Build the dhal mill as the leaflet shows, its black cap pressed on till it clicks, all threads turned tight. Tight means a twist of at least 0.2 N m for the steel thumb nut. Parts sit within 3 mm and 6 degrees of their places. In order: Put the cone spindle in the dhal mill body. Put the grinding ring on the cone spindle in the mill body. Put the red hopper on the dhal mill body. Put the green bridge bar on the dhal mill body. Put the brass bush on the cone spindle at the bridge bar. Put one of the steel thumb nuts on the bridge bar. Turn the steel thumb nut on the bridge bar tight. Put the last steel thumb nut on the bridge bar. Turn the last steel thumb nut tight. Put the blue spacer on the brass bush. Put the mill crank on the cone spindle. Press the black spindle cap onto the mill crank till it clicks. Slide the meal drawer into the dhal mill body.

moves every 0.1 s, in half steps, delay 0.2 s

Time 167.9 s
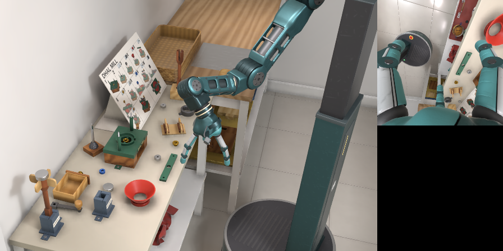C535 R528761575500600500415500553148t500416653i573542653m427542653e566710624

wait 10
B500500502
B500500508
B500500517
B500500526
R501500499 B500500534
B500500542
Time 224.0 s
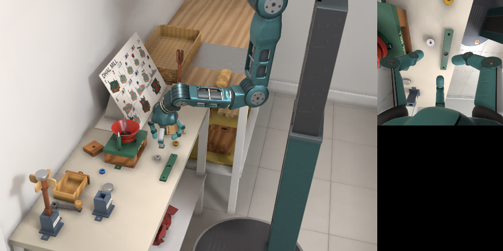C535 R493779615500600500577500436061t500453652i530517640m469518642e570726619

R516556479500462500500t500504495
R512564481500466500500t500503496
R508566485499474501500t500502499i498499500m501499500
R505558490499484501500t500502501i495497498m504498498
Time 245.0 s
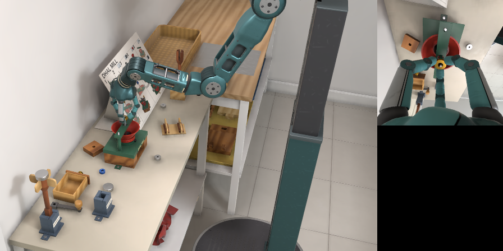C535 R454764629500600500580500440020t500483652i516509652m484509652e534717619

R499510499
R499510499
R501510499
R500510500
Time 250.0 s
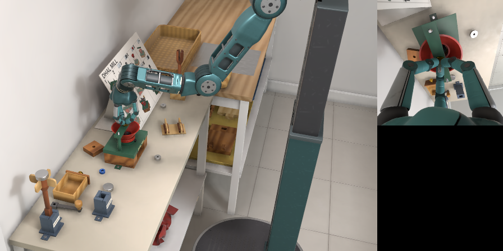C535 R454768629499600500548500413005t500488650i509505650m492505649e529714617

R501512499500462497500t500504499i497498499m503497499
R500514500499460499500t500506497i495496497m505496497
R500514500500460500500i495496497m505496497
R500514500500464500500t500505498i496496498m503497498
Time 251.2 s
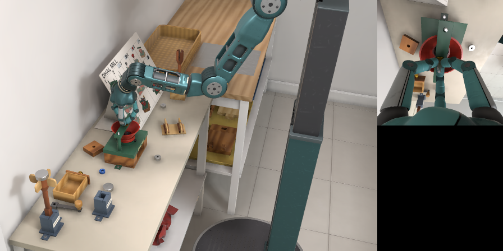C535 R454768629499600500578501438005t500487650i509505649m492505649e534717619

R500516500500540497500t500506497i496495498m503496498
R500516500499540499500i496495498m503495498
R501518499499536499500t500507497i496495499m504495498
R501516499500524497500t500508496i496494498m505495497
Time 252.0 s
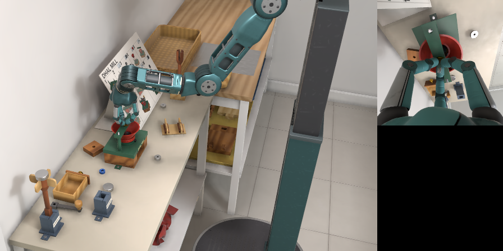C535 R454768629499600501548501412005t500487650i509505649m492505649e528714617

R501508499t500502499i499498499m501498499
R501502499t500499500i501500500m499500500
R500498500t500499500i501501500
Rt500498500i502501500m498501500
R500496500t500497500i502501500m498501500
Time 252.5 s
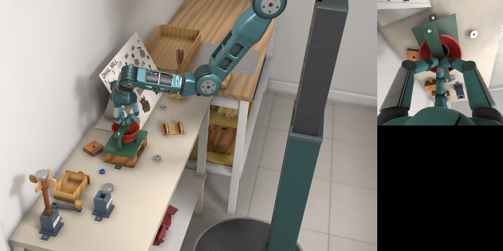C535 R454768629500600500548500412007t500486650i510506649m491505649e528714617

Rt500494501i506504501m494504501
Rt500493501i508505502m492505502
Rt500494501i508504502m492505502
Rt500496501i505503502m494503502
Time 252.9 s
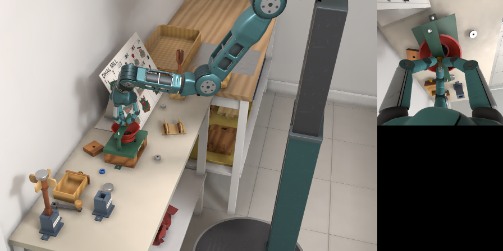C535 R454768629500600500548500412017t500481651i514508650m487508650e528714617

hold
Ri502501501m498501501
Rt500499500
R500498500t500498500i503501500m497501500
R500484500t500498500
R500466500m498501500
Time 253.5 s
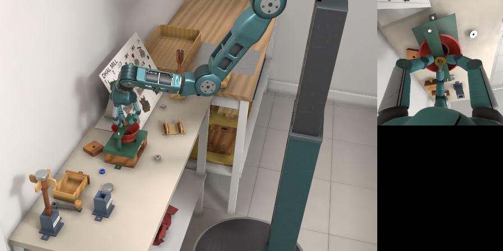C535 R454768629500600500548500412031t500476652i521512652m480512652e528714617

R503444500
R510432499
R529450492
R548482487
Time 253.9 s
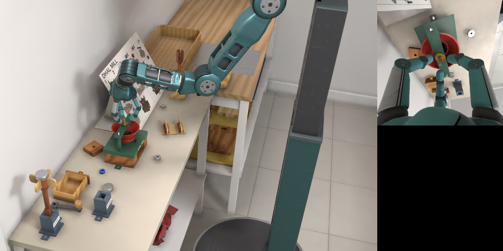C535 R454763629500600500548500412036t500474652i523513652m477513652e528714617

R564518486500498500500
R570540484
R566552485
R556554486
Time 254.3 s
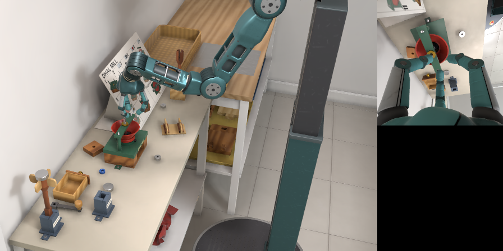C535 R461755627500600500548500412036t500474652i523513652m477513652e535718616

R556568486499498499500
R558582486
R554596488
R546600490
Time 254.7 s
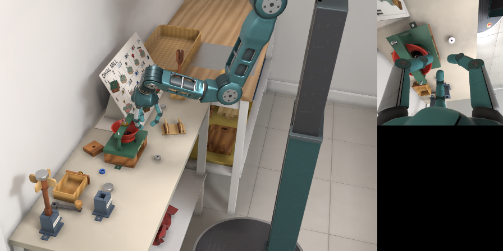C535 R475768623500600500550500413036t500474652i523513652m477513652e549723616

R531596492
R519586496
R506568497
R501548499
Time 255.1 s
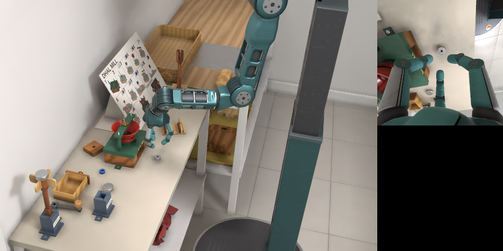C535 R485785621500600500550500413036t500474652i523513652m477513652e558725617

R500524500
hold
hold
hold
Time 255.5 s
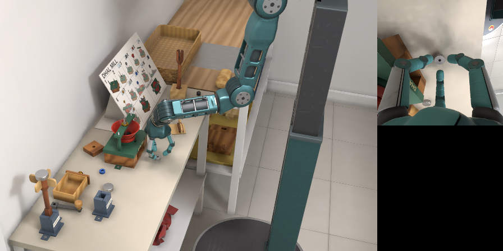C535 R486798621500600500550499413036t500474652i523513652m477513652e558725617

hold
hold
R497504500
R497508500
R497508500
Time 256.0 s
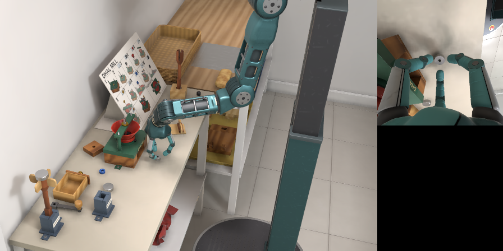C535 R486798621500600500550500413036t500474652i523513652m477513652e558725617

R500508500
R500510500501498501500
R500510500
R500510500500500500500
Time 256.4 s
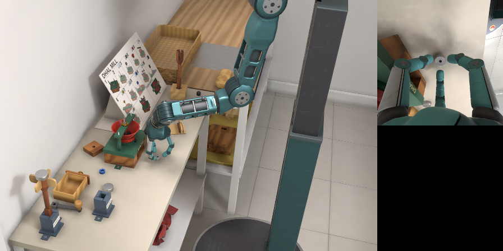C535 R486800621500600500550500413036t500474652i523513652m477513652e557724617

R500510500
R500510500
R500508500
hold
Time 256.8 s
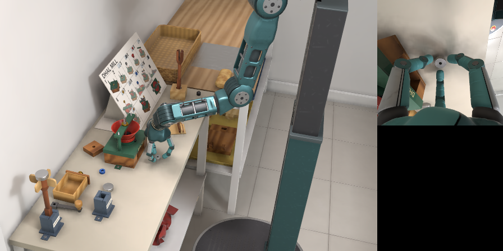C535 R486802621500600500550500414036t500474652i523513652m477513652e556724617

R500502500
hold
hold
Rt500502500i498499500m502499500
Rt500505500i496498500m504498500
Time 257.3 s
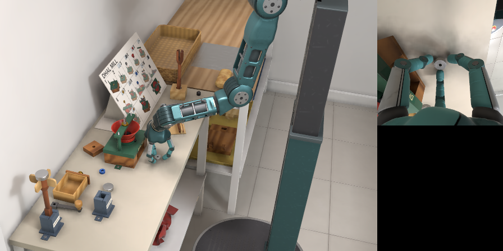C535 R486803621500600500550500414036t500474652i523513652m477513652e556724617

hold
Rt500504500i496498500m504498500
Rt500504500i496498500m504498500
Rt500504500i496498500m504498500
Rt500505500i496498500m504498500
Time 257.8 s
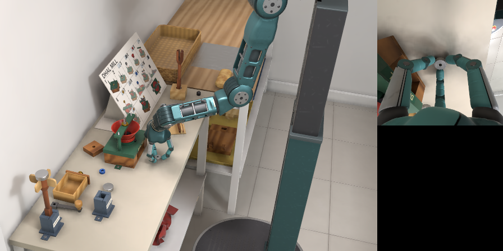C535 R486803621500600500550500414028t500479652i520511652m481511652e556724617

Rt500502499i497498499m503498499
Rt500508496i489494494m510494494
Rt500513493i483490490m517490490
Rt500515492i481489489m518490489
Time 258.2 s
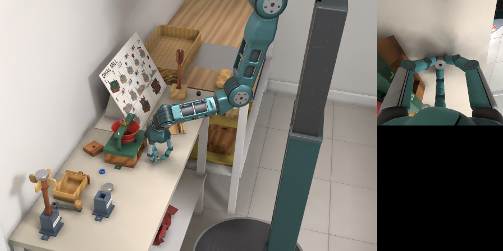C535 R486803621500600500550500414022t500481653i517510653m483510653e556724617

Rt500514493
hold
Rm517490490
hold
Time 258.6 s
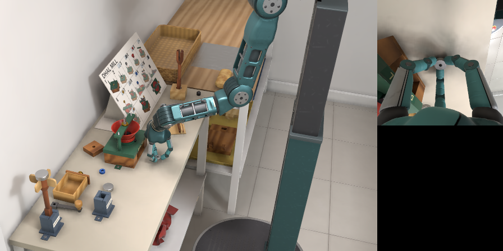C535 R486803621500600500550500414020t500483652i516509652m484509652e556724617

R500496500
R500484500
R499466499500498500500
R493442490500494500500
R487422477500488500500
R474414461500478500500
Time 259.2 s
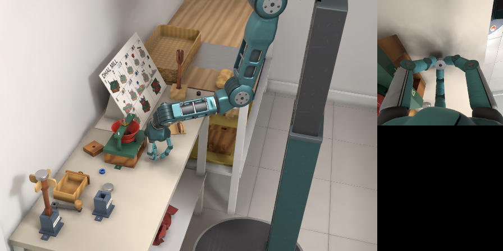C535 R485800621500600500551500414020t500483652i516509652m484509652e557725617

R462416451500470500500
R452424446500464500500
R449432452500462497500
R446438466499460499500
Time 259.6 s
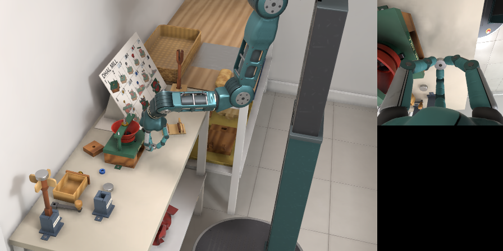C535 R480783614499600500562501422020t500483652i516509652m484509652e556724615

R443438480500460500500
R439440497500460500500
R435440509500462500500
R434444521499462501500
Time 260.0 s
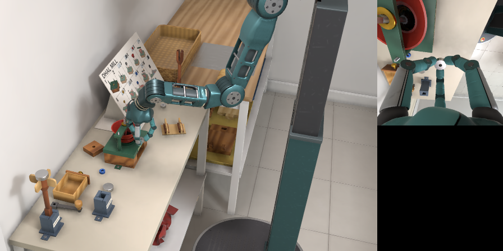C535 R471771606500600500580500439020t500483652i516509652m484509652e547722613

R437448529499464501500
R447470531500470500500
R460494524500478500500
R477518513500486500500
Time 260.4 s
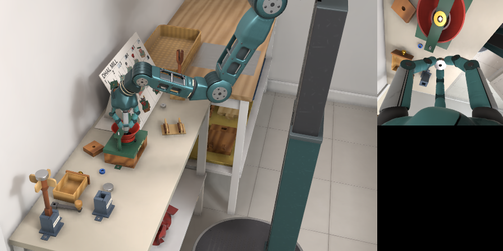C535 R456758610500600500594500467020t500483652i516509652m484509652e536718614

R491528505
R501522501
hold
hold
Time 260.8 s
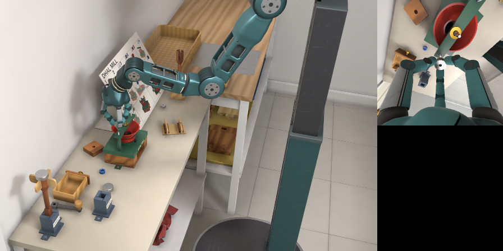C535 R450760613500600500597500477020t500483652i516509652m484509652e531716615

R500500500
hold
hold
hold
R500502500
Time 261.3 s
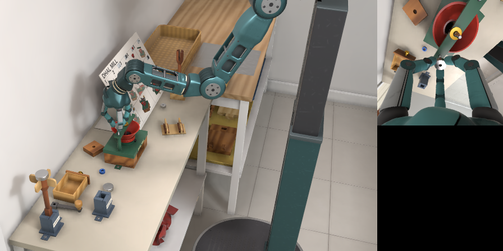C535 R450761613500600500597500477020t500483652i516509652m484509652e532716615

R500506500
R500510500503500500500
R500510500504500502500
R499510499504500502500
R499510499504500502500
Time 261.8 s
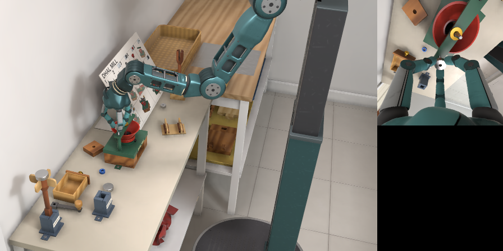C535 R450762613500600500597500477020t500483652i516509652m484509652e532716615

R499510499503500500500
R500510500
R500510500
R500510500
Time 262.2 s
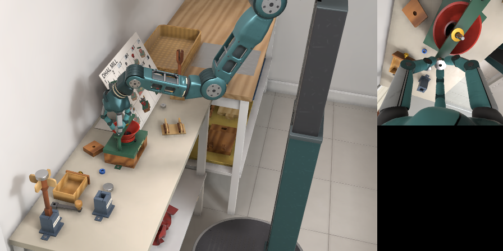C535 R450765613499600503597501477020t500483652i516509652m484509652e533716615

R500512500
R500510500
R500508500
hold
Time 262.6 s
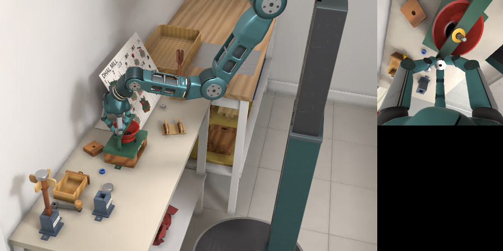C535 R450767613500600504597501477020t500483652i516509652m484509652e533717615

hold
R500504500500540500500
R500504500501582501500
R500504500500604503500
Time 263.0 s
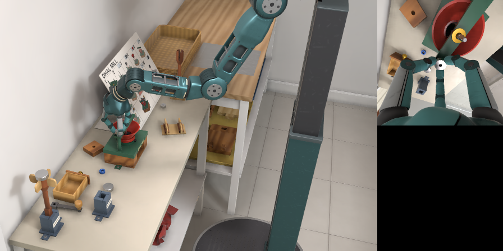C535 R450767613499600504597502477019t500483652i516509652m485509651e533717615

R500504500501604504500
R500504500501606504500
R499504499500606503500i482489489m516491491
R499504499500606503500
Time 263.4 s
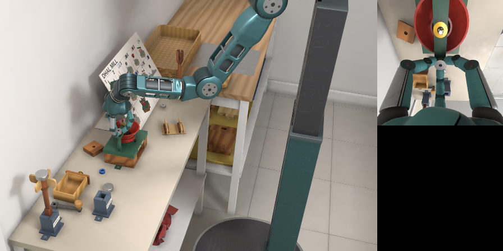C535 R450767613500600503571503430019t500483652i516509652m485509651e527713610

R499504499500604503500
R499502499500604503500
R497502500500598503500
R497502500501566501500
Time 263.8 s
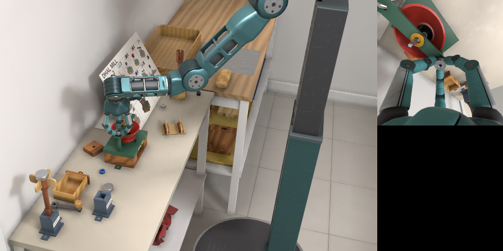C535 R450768613499600503505504400019t500482652i516509652m485509651e514703607

hold
hold
hold
R500500500
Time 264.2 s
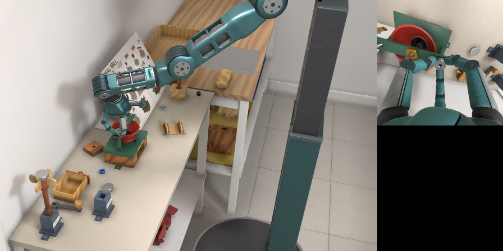C535 R450768613500600504452504413019t500482652i516509651m485509651e504692607

hold
hold
hold
hold
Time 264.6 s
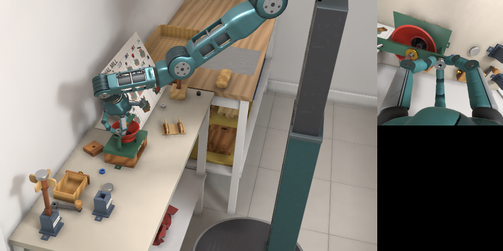C535 R450767613500600504452503413019t500482652i516509651m485509651e504693607

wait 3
Rt500510495i488492493m512493494
Rt500503499i496498499m503498499
Rt500499500i501500500m499500500
Rt500499500m499501500
Rt500498500i501501500m499501500
Rt500498500i502501500m498501500
Rt500498500
hold
Rt500498500i501501500m498501500
hold
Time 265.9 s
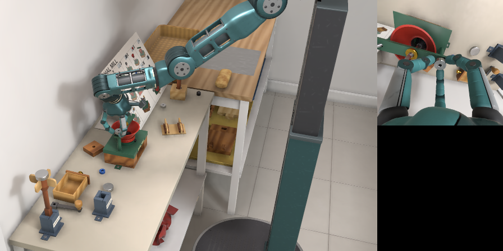C535 R450768613500600504452503413027t500478652i519511652m482511652e504693607

R500496500i501501500m498501500
R499482501494500500500t500499500
R499470501490500498500
R501476501
R501492501497500500500
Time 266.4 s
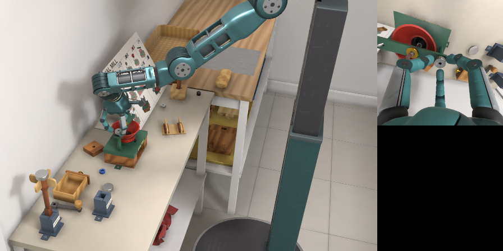C535 R450765613500600502452501413031t500476652i520512652m479512652e505693607

hold
hold
hold
R500498500500494500500
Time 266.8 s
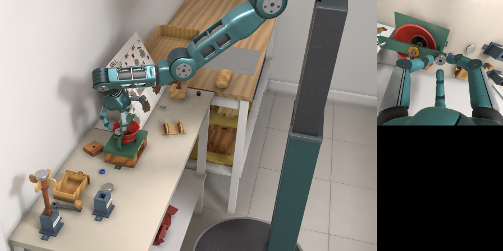C535 R450763613500600500452500413031t500476652i520512652m479512652e506695609

R500498500500458500500t500505500i497498500m503498500
R500498500500416500500
R501498499500394500500t500505500i497498500m503498500
R501498499501390501500t500505500i496498500m504498500
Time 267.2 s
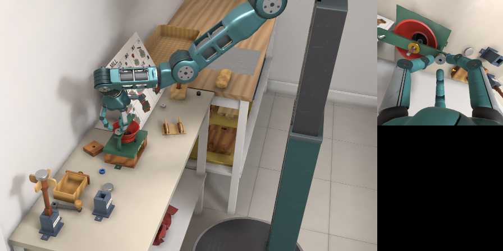C535 R450763613500600499461499408030t500477652i520512652m480512652e508697608

R503500500501390501500
R504502502500390500500i496498500m504498500
R501500501500390500500t500502499i498499499m502499499
R501502501500390500500t500507497i492495496m508495496
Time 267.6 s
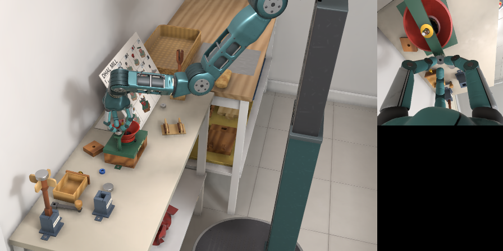C535 R450763613500600500546500411018t500484652i515509652m484509652e521709609

R501506501501388501500t500501500i499499500m501499500
R500512503500396503500t500505498i494496497m507496497
R499514501499434501500t500509496i489494494m511494494
R499516501500482500500t500497501i503502502m497501502
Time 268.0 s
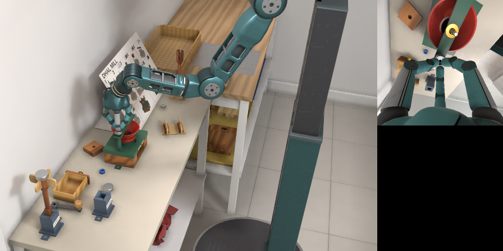C535 R450764613500600500595500470009t500488651i511506651m489506651e531716614

R501512499500542500500t500493503
R504512499500590497500t500491504
R503514500500616497500t500491504m494503503
R501514501500626497500t500491504i506503503m494503503
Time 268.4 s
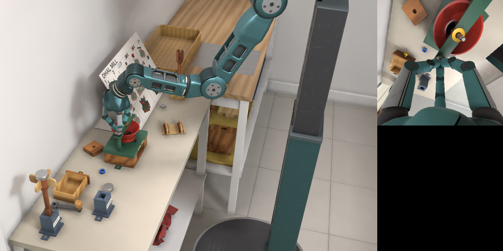C535 R450765613499600500597501477003t500491649i508505650m492505650e532716615

R501514501500628497500i506504504m493504504
R500514500500628497500t500490505i507504504m493504504
R500514500503626497500t500489505i507504504m492504504
R501512501503622497500t500489505i508505504
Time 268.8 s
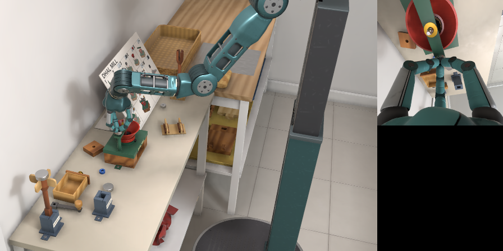C535 R450764613499600499548499412006t500489650i510506650m490506650e523711610

R503502500503582497500t500491504m499500500
R501488501501532499500t500500501i510506506m503498499
R501488499501466499500t500505498i510506505
R503492500501412499500t500506497i506504503m502499499
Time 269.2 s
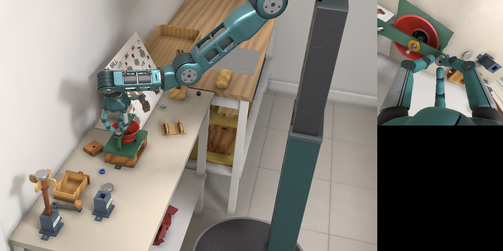C535 R450764613499600500472500404019t500478655i511506651m484509654e510699608

R506498500500382500500i497498498
R504498502500376500500t500502499i495497497
R503500503500378500500i495497498
R500502503501378501500i497498499
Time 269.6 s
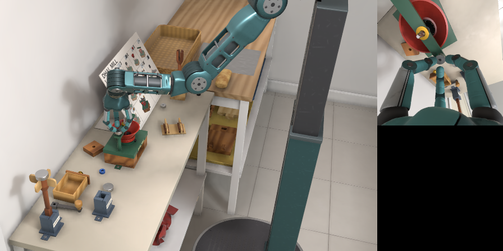C535 R450763613500600499522499403019t500484653i519511655m487508653e519707609

R500506503501378501500
R500510503501384501500
R499512501500418503500
R499514501499468501500
